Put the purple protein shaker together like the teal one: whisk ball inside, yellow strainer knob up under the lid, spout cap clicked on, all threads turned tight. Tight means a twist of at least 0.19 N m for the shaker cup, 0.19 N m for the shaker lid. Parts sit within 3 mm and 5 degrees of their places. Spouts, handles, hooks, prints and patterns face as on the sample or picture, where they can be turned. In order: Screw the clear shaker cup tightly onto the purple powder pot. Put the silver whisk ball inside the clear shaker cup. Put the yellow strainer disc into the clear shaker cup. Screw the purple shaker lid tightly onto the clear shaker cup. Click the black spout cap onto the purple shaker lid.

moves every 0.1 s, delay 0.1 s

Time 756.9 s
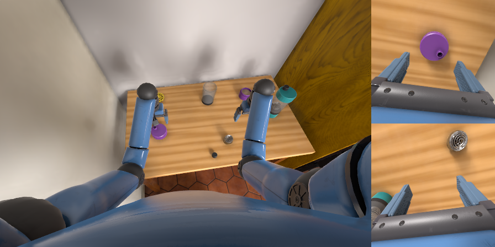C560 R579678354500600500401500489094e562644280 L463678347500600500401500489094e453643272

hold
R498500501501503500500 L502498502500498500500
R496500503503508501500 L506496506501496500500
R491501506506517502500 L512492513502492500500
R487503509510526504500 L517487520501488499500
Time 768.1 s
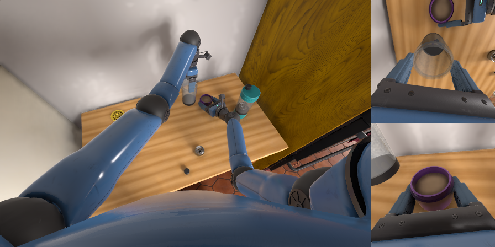C560 R526691390443537573579500561074e556648270 L505648387500600500538500407078e477598312

R476501473500482500500 L499499501500477500500
R480502476500484500500 L499505501500484500500
R484503482500488501500 L500508500500490500500
R489505488500492501500 L500507500500495500500
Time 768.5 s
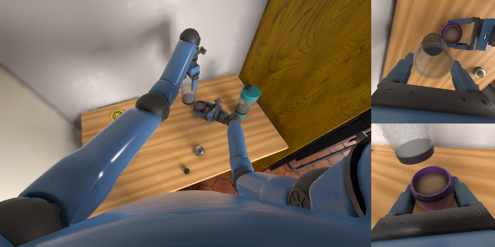C560 R518692380428537558563500578074e556649269 L504649387500600500561500421078e477597312

R494505493500495500500 L500505499500498500500
R498504496
R499503498
R500502499
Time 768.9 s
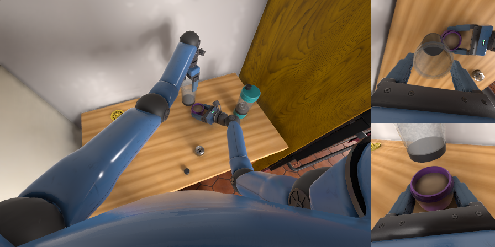C560 R516694378425537555559500581074e556648270 L504651387500600500563500422078e477598312

hold
hold
hold
L504499497500498500500
L509499493500496500500
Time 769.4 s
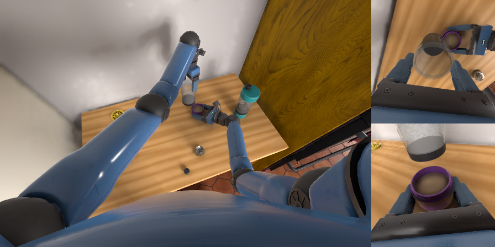C560 R516694378425536555559500581074e556648270 L504651387500600500562500422078e477598312

L516499488500493500500
L521500484500491500500
L524501482500490500500
L522502483500491500500
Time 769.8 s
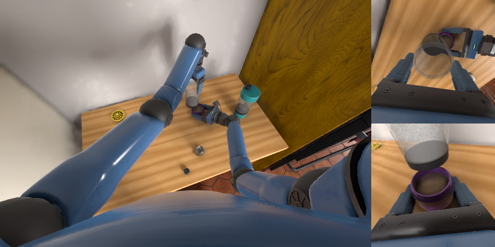C560 R516694378425537555559500581074e556648270 L512651381500600500571500430078e481602308

L516505488500493500500
L509508493500496500500
L504508497
L501507499
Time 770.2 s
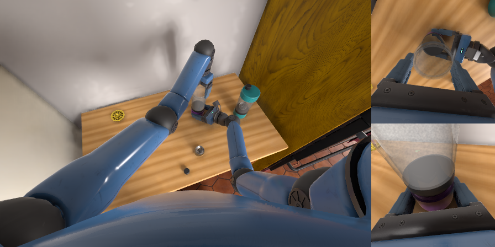C560 R516694378425537555559500581074e556648270 L518654377500600500577500436078e483605306

L499505500
L500503500
R499502500 L500502500
hold
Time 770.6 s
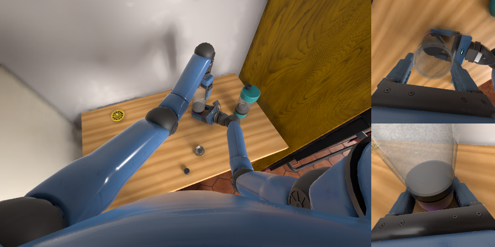C560 R516694378425537555559500581074e556648270 L518655377500600500577500436078e483605306

hold
L500501500500510500506
L500501500500523500500
L500501500500536500500
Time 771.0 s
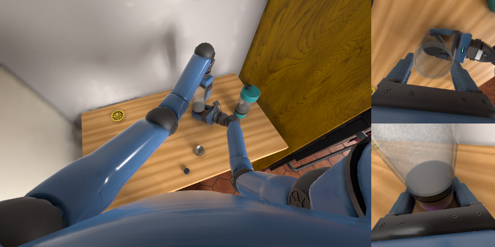C560 R516694378425537555559500581074e556648270 L518655377500600500566500424078e483605306

L500501500500546500500
L500501500500550500500
L500501500500550500500
L500501500500551500500
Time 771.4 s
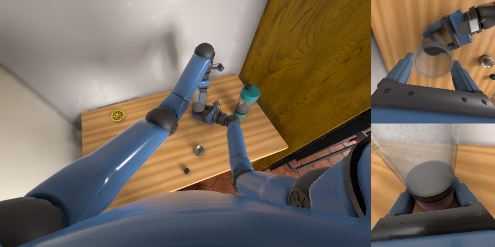C560 R516694378425536555559500581074e556648270 L518655377500600500499500400079e483605306

L501501501499551500500
L501501501499551500500
L500501500500551500500
L500501500500551499500
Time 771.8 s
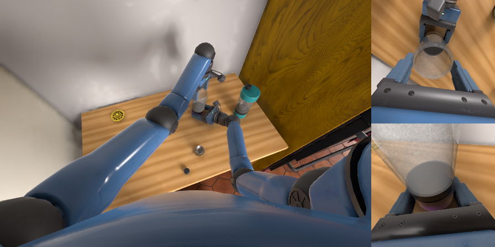C560 R516694378425537555559500581074e556648270 L518656377500600500428500430079e483605306

L500501500500550500500
L500501500500551500500
L500501500500551500500
L500501500499551499500
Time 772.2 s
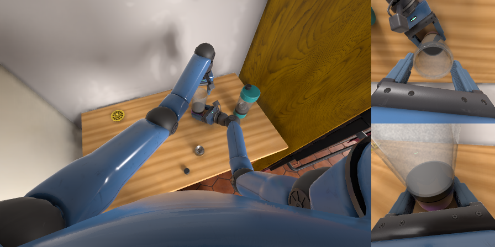C560 R516694378425537555559500581074e556648270 L518656377500600500400500491079e483605306

L500501500499550500500
L501501500500550500500
L501500500500551499500
L500500500499551499500
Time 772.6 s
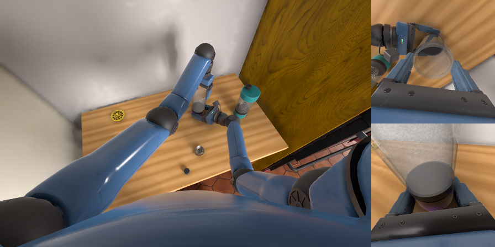C560 R516694378425537555559500581074e556648270 L518656377499600501422499563079e483605306

L500500500499551500500
L501500500499551500500
L501500500499551500500
L500500500499551500500
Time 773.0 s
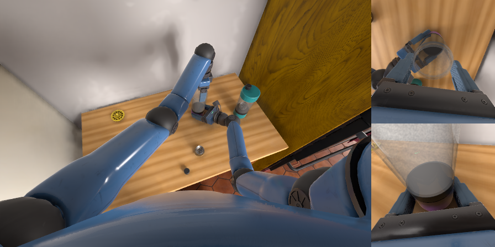C560 R516694378425537555559500581074e556648270 L518656377500600500499500600079e483605306

L500500500499551500500
L500500500499551500500
L500500500500551500500
L500500500500550500500
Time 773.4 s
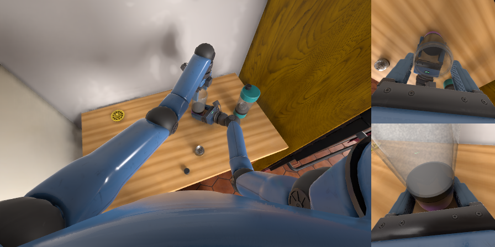C560 R516694378425537555559501581074e556648270 L518656377500600500562500578079e483605306

L500500500499550500500
L500500500499551500500
L500500500500550500500
L500500500500541500500
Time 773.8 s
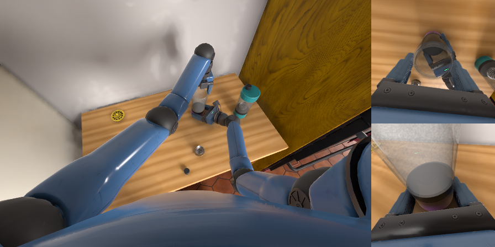C560 R516694378425537555559500581074e556648270 L518656377500600500600500503079e483605306

L501501500500530500512
L501501500500516500500
L500501500500505500500
hold
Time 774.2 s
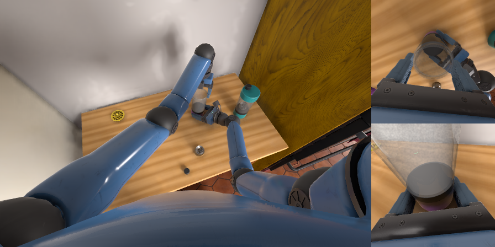C560 R516694378425537555559500581074e556648270 L518656377500600500597500475083e483605306

L500500501
hold
L500500500500498500500
L500499500500489500500
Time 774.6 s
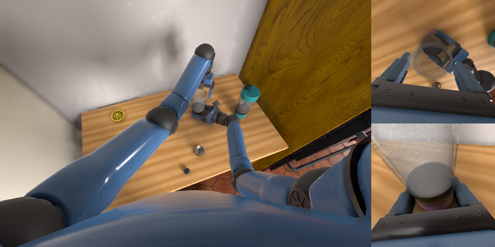C560 R516694378425537555559500581074e556648270 L519656377500600500597500476091e483605306

L500498500500479500500
L500499501500468500500
L500500501500460500500
L500500501500458500500
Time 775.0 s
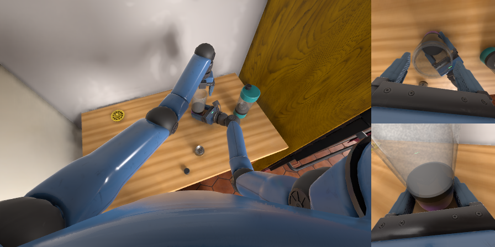C560 R516694378425537555559500581074e556648270 L519656377500600500599500514091e483605306

L500500500500458500500
L500500500500457500500
L500500500500457500500
L500500500500457500500
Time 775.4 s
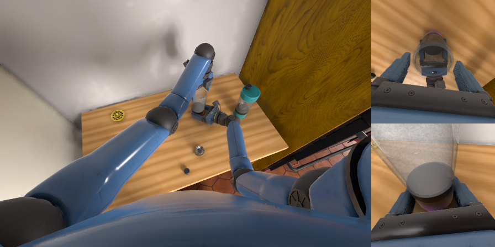C560 R516694378425537555559500581074e556648270 L519656377500600500564500577091e483605306

L500500500500457500500
L500500500500457500500
L500500501500458500500
L500500501500464500500
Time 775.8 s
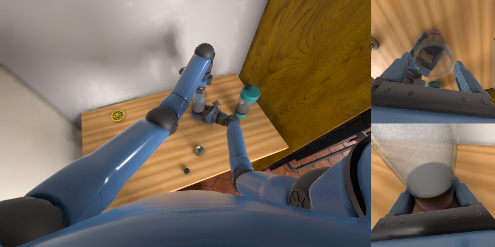C560 R516694378425537555559500581074e556648270 L518656377500600500512500599091e483605306

L500500500500472500496
L500500500500484500500
hold
L500500500500500500496
